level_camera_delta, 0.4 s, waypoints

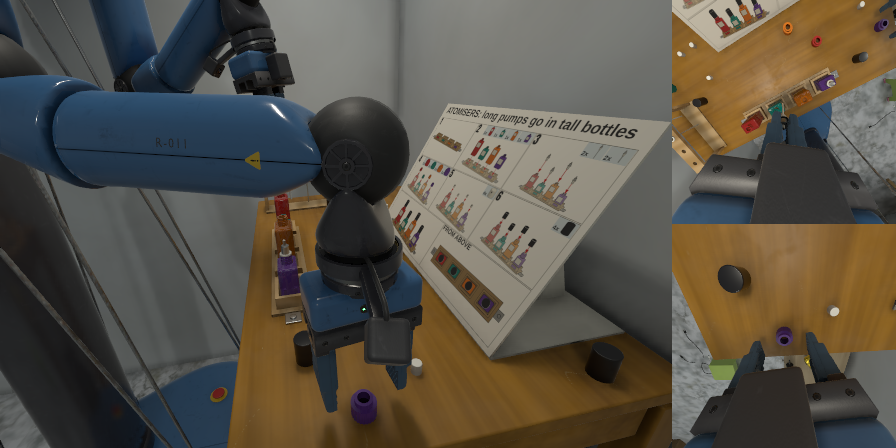R 12 269 228, 0 100 0, 95 0 30, 61. L -98 71 562, 19 98 -10, -47 1 -88, 11. Base. Camera 315, -2 40 92, 100 5 0

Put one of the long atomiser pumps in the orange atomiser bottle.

R500500500 L496499447502514506489 B500500500
